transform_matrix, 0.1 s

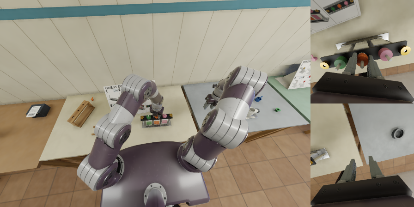R 368 -456 1068, 0 1 -100, -10 -99 -1, 38. L 392 -75 982, 0 0 -100, -43 -90 0, 32. Base. Camera 15 -13 1714, 56 -8 -82, -14 -99 0
right matrix: 0.995 -0.104 -0.002 0.368 -0.104 -0.995 0.006 -0.456 -0.003 -0.006 -1.000 1.068; gripper: 0.038
left matrix: 0.903 -0.430 0.005 0.392 -0.430 -0.903 0.001 -0.075 0.004 -0.003 -1.000 0.982; gripper: 0.032
base: 0.000 0.000 0.000

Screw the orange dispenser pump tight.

right matrix: 0.995 -0.104 -0.002 0.367 -0.104 -0.995 0.006 -0.455 -0.002 -0.006 -1.000 1.068
left matrix: 0.903 -0.430 0.004 0.391 -0.430 -0.903 0.002 -0.075 0.002 -0.004 -1.000 0.985; gripper: 0.047
